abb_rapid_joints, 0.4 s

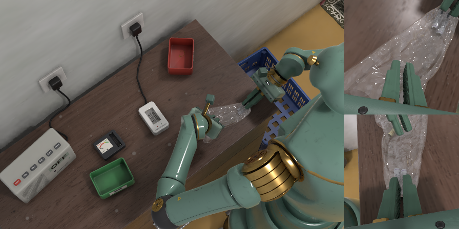R joints 25 32 -59 105 -128 49 -57, 344 7 786, 7 79 -61, 100 -8 0, 6. L joints 33 49 -64 111 -135 56 -42, 371 126 778, 13 -55 -83, -97 -24 0, 7. Torso joints 338. Camera -104 618 2502, 31 -21 -93, -61 -79 -2
T_ROB_R: MoveAbsJ [24.7,32.4,-59.4,104.6,-128.0,49.4,-56.8], vmax, fine, tool0;
T_ROB_R: g_MoveTo 6.2;
T_ROB_L: MoveAbsJ [32.8,49.4,-63.9,111.1,-135.1,56.1,-41.8], vmax, fine, tool0;
T_ROB_L: g_MoveTo 6.9;
Set_torso [338.4];

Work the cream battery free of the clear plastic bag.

T_ROB_R: MoveAbsJ [24.8,32.3,-59.5,104.4,-128.3,49.5,-56.7], vmax, fine, tool0;
T_ROB_R: g_MoveTo 8.1;
T_ROB_L: g_MoveTo 8.4;
